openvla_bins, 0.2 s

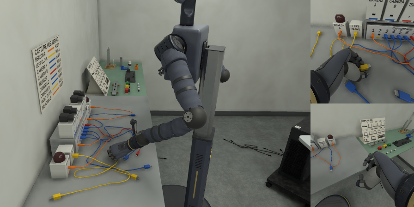R 57 -193 1799, -38 92 -3, -76 -29 58, 17, tips 17 24 106, 17 69 108, 6 43 74, -10 40 66, -21 39 60. L -212 259 1293, -30 49 82, 90 -14 41, 16, tips 16 -25 124, 15 -68 125, 7 -44 74, -10 -40 66, -21 -39 59. Base. Camera 776, 5 -92 -40

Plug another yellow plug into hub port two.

128 128 128 128 128 128 46 128 128 128 128 128 128 128 128 128 128 128 128 128 128 128 128 128 128 128 128 128 29 128 123 128 128 131 128 128 128 128 128 128 128 128 128 128 128 128 128
